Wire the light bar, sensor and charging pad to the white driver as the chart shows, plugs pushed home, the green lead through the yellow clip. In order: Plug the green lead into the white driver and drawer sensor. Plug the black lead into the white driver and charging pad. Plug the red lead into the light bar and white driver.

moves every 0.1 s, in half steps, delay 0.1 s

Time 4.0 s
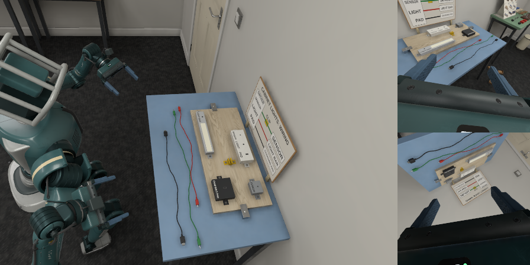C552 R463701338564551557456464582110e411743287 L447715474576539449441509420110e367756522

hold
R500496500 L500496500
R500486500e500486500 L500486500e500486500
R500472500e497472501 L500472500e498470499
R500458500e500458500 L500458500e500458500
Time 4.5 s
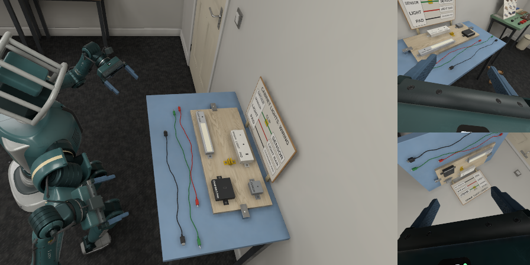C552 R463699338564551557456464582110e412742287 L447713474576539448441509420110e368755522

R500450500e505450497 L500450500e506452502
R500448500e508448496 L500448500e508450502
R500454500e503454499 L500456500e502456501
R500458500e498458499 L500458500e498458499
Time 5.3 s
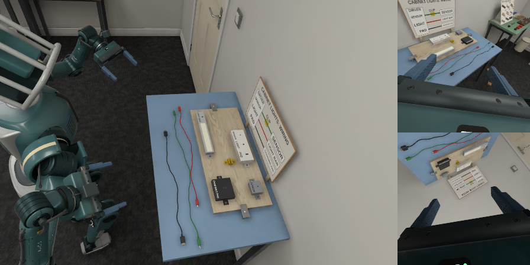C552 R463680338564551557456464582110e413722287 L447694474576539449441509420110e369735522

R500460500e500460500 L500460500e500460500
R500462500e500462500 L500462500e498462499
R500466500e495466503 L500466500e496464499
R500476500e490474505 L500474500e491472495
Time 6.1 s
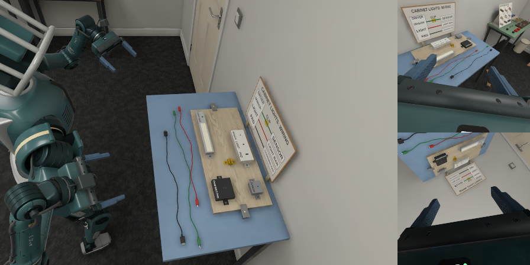C552 R463668338565551557456463582110e411710288 L447682474576539448441509420110e367723521

hold
hold
Le478480516
Le456456534
Le448444538
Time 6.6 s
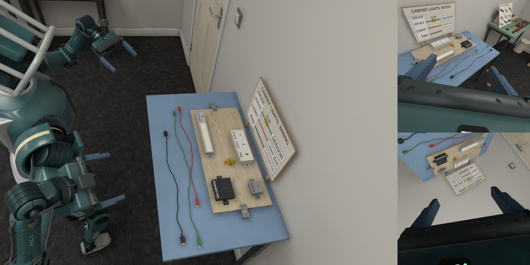C552 R463668338564551557456463582110e411710287 L447682474576539449441509420110e366721523

L500498500e450442533
Le454440528
Le455442524
Le463444518
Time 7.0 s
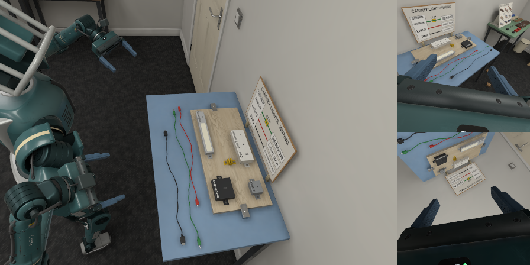C552 R463668338564551557456464582110e411710288 L447682473576539449441509420110e355709530

Le462444515
Le465446512
Le472452508
Le477456506
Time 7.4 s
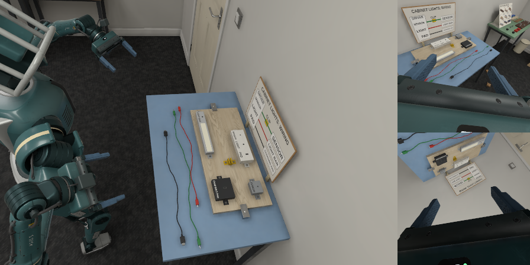C552 R463668338564551557456464582110e411710287 L447682474576539449441509419110e347697534

R500502500500500500460 L498498499500500500460e485460502
R507510498499504502460 L489492503501500511460
R514520494501506504460 L477484506504498522460
R521528494500508506460 L470480509506496529460
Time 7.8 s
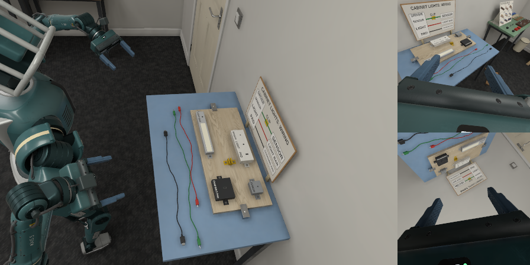C552 R463669338565551556457463583097e411710288 L446682474575542449441508419097e344689534

R523534493500510508460 L466480515506492533460
R525534493500512508460 L463486524506486533460
R525534493500512508468 L462492528507482531468
R523536493500510508500 L462500534509480530500
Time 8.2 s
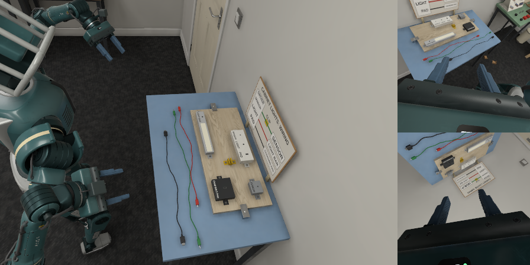C552 R469677337566556551467461586056e407713289 L438678478566562457447497415056e347683535

R525534493500510506500 L465506537508476528500
R527534494500510506500 L468514542509472526500
R526532496500510506500 L471520546507472523500
R526532496500508508500 L473528548508470521500
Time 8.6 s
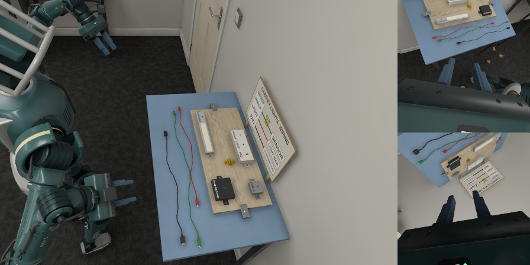C552 R474683335566558547474459587038e404714290 L431679485559576471463494407038e345678535

R526532496500508506500e499502502 L474532549507468519500
R528532496500510506500e499504502 L476538549507468517500
R528532498500510506500 L476544551507468517500
R528532498498508508500 L473550552505468516500
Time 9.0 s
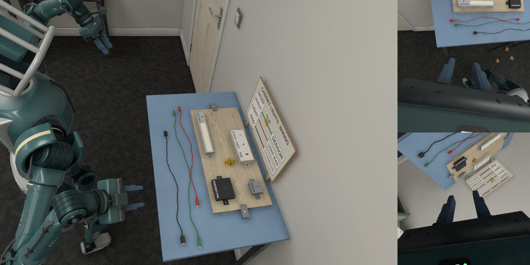C552 R481691335566562542483457589038e403715290 L425687497551586491489496401038e341678534

R528530498498508506500 L471556552506466514500
R527530500498508506500 L471560554508466515500
R527532500498510506500 L468566555508466515500
R529532501498510506500 L461570557506466514500
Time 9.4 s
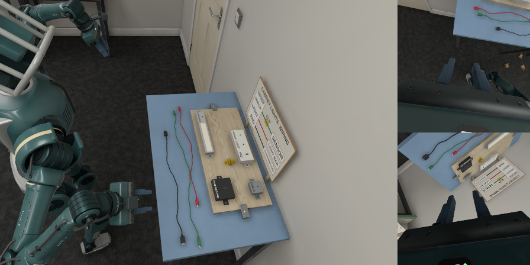C552 R487698334565566538490458590038e403713289 L419699509541591506515500401038e334680533

R527530502500508508500e514494494 L457574558506468514500
R526532504500508508500 L453576563504468514500
R525532506498510508500 L451572564500470513500
R525534506498510508500 L451556571491472508500
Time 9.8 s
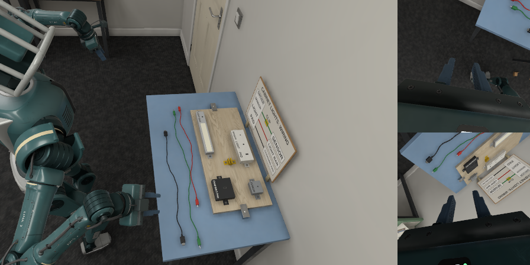C552 R493705335563570533499458591038e405711288 L410716522528594518538506408038e324682530

R523534507498510506500 L453536571482472503500
R522534509498510506500 L459510565478474497500
R521532513498510508500e526488496 L464488556476478490500
R521532513497512510500e531488495 L466476548475480486500
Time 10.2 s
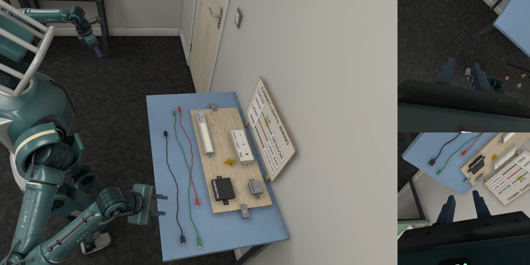C552 R498712337562574528508459591038e408707287 L400722537525596510555494417038e313681525

R519532514498512508500 L467472544474478483500
R516532515498512508500 L467476538475480480500
R516530517498512508500 L465480533477482478500e461498471
R515528519498512508500 L464488529480482477500e458500466
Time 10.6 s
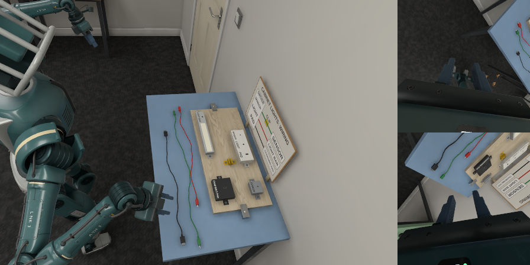C552 R502719340559578521519462591038e415704285 L393716546537593496565471430038e305678519

R513528519498512508500 L467498525480482475500e459498464
R509526519496512507500 L473508521481482473500e464496466
R506526521496512507500 L478518516482484471500e466500467
R506526523496510507500 L488530513484484470500e472506470
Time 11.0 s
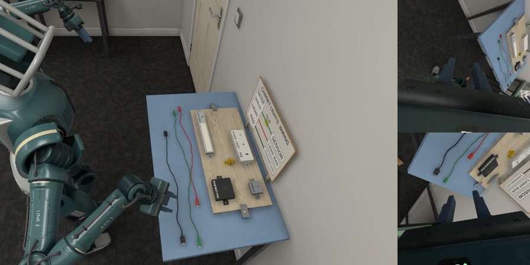C552 R505724345556581513529465589038e423700285 L386716551555583489565449444038e297678512

R506524521496512507500 L496538511487484469500
R504524522494512506500 L510546507489484469500
R501524523494512506500 L525554506491482470500
R499524523494512505500 L544566505491478470500
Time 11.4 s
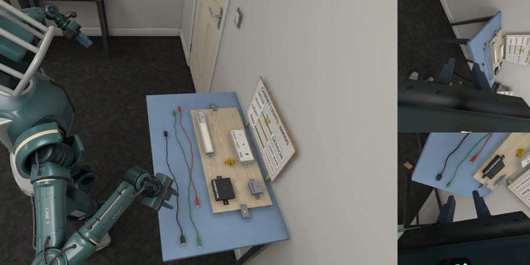C552 R506730349553585506538470587038e432695286 L387725553574566490557429458038e292679507

R497522522494512505500 L562572502492476472500
R493522523494510506500 L575572500494476479500
R493520523494510506500 L583566496495478488500
R491520522492512504500 L586562491495478494500
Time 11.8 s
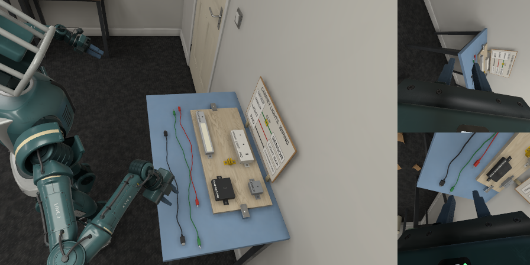C552 R505735354549587497547476585038e442689289 L400741553586552501550418472038e295683511

R490518520493512502500 L585554491496478499500
R491512514495508503500 L561536492497486501500
R496506507 L531516493500494500500
R497504503 L516508495500496500500
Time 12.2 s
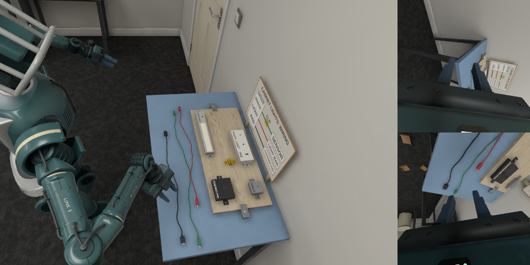C552 R503738358547588490554481582038e451685293 L415750552585551510552417481038e307685521

R497502503500502500500 L514508496499496502500
R497502503 L516508497
R497502503497502501500 L516508497499496502500
R497502503 L515508498501496503500
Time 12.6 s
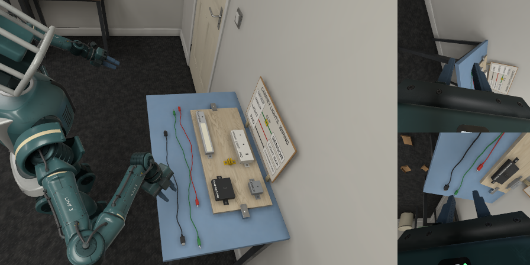C552 R502738358547588489555481582038e452685294 L418752551584552512553417482038e310685523

R499504504 L513510498501496504500
R499504502500502500500 L513508500
R497502503 L519506493498498499500
R497502503498502499500 L522504490
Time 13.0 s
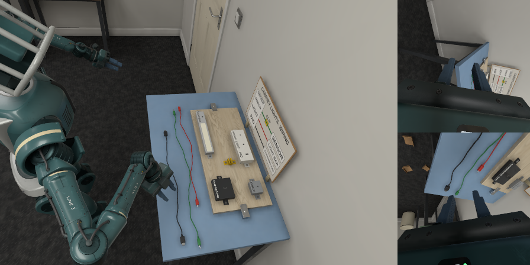C552 R502739359546588488556482581038e454684295 L421754551583553515555418483038e313685525

R497502503497502501500 L519506493498496499500e520498510
R496504505497504501500e507494504 L520510496501492504500e533484516
R493508510497506501500e524490518 L543520488500488513500e572470531
R486512517495510503500e537484528 L570528482502482520500e616460544
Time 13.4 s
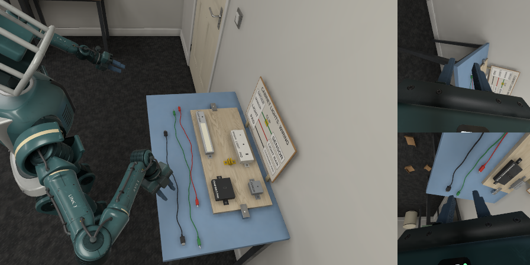C552 R501740360546588485558483580038e456683296 L426756549583554517556418486038e318684527

R484516518493512502500e544484534 L580532472504478528500e639456539
R483516520491512501500e544488539 L576532459501478532500e641470525
R480514519491510501500 L561518452503478532500e625476509
R480516519491510501500 L550504448503480532500e611476499
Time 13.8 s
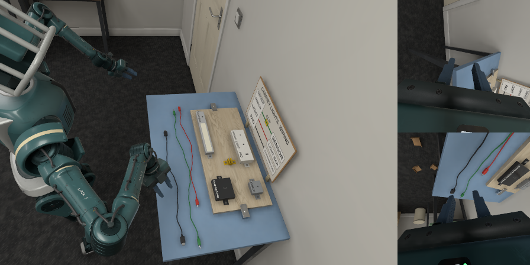C552 R498743364543587476564489576038e465680303 L442762542567569530573432495038e344677535

R480516517492510500500 L535494448503482532500e597478490
R480516519490510499500 L523488446504482533500e586484487
R478518516490510499500 L508482448504482535500e567496487
R478516516490510499500 L495476448504482535500e552500489
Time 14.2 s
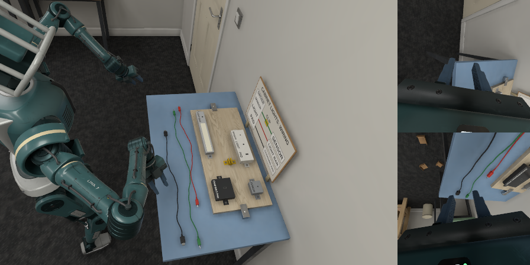C552 R493746368541585467570494571038e474678313 L449760531543581540587451503038e366673533

R477518514490510499500 L479472452503482532500e543500488
R479518514490510497500 L465474458503482532500
R479518514490510497500 L449478468501478532500
R477520512490508497500e524506558 L432488475499476529500
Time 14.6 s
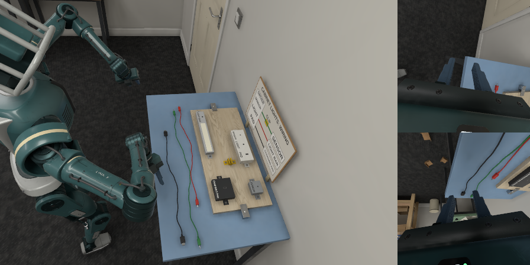C552 R489750370540582459575497567038e481678325 L444755522520587545595471513038e376672531

R478520510489508496500e524500558 L412504485501474525500
R479518508489508496500e519510554 L399520494501472523500
R477518507489508496500 L392530498504470522500e473528513
R477518507489508495500 L392536496506472521500e471540514
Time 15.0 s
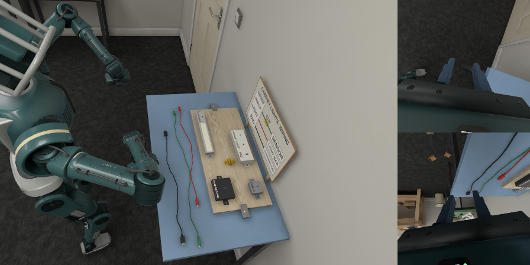C552 R484754373539576449579501561038e486680337 L424756518491588547594492534038e376671531

R477520507490508493500 L393534494512476521500e482530509
R477520506490508493500 L395528493519480520500
R476518503492506493500 L402518491525484520500
R476518503492506493500 L411510489528488519500
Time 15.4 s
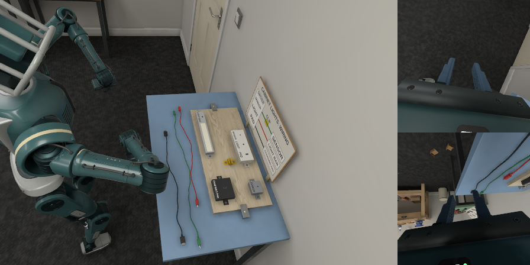C552 R479758374540570440583501556038e488685348 L401762517470579553587501549038e372678532

R478516504492506493500 L431498493526492517500
R480512504494504494500e502512540 L449494495526496512500
R487506502495502496500e501504530 L472494496517498507500
Re501498511
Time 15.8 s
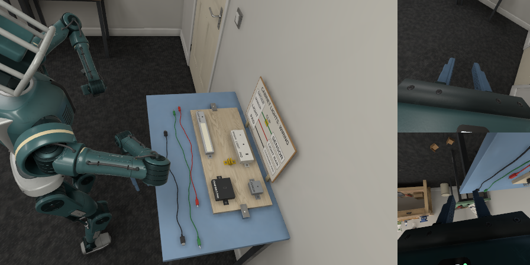C552 R475761375541565436585500553038e489689357 L388762515460566564585500553038e376683531

L500500500
hold
hold
hold
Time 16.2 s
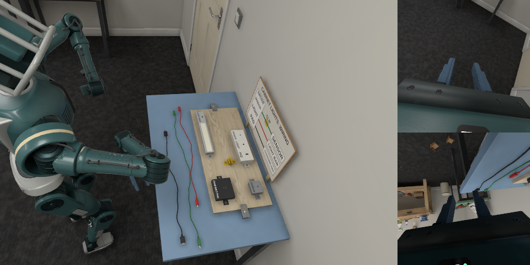C552 R475761375541564435585500553038e489689358 L387762515459563566585500553038e377683531

B502499499
B508496494
B518491486
B529485479
B538480473
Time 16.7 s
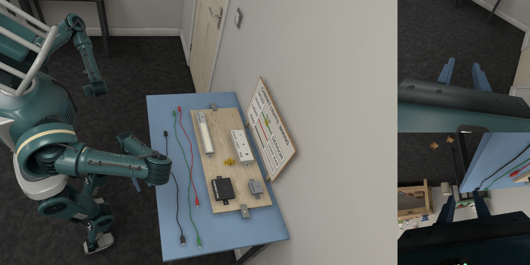C552 R477761373540564434586500551038e492689356 L392762515461564566586500551038e383683531

B546476467
B551473462
B555470459
B557469458
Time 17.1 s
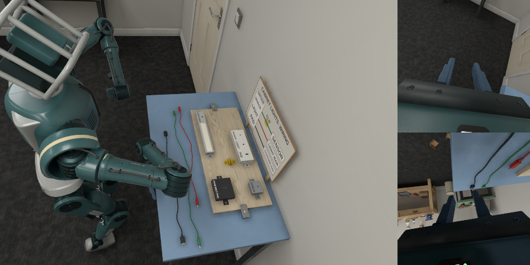C552 R496761364533564430590500543038e509689346 L425762514467564570590500543038e417683531

B558469457
B556470458
B552472461
B547474465
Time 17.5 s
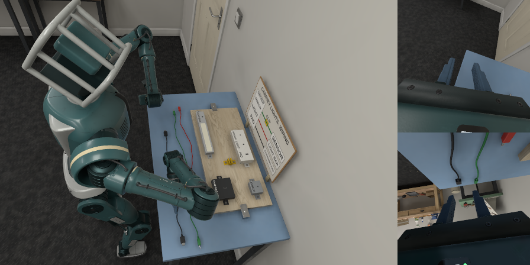C552 R516761351525564427595500532038e528689329 L463762508475564573595500532038e461683524

B541478470
B533483476
B524488482
B514493489
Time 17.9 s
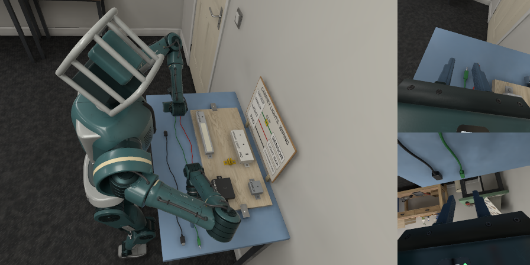C552 R533762337517564425597500523038e542689316 L495762498482563575597500523038e493683516

hold
hold
hold
hold
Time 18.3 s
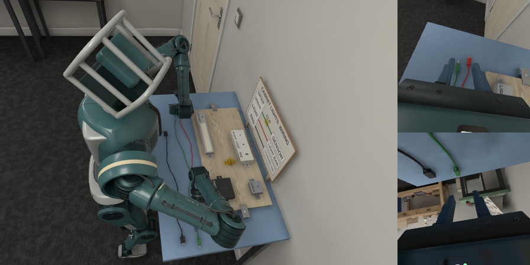C552 R536761334515564425598500520038e544689313 L503762496484563576598500520038e499683514

hold
hold
R500500500
hold
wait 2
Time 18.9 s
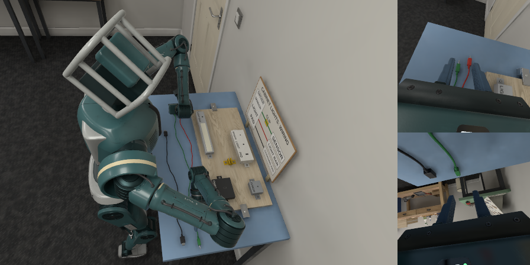C552 R536761334515564425598500520038e544689313 L503762496485564576598500520038e499683514

R499516489500500500489 L496518507500500500489
R499534477 L491538514
R499554468 L488558517
R498566466 L488568517
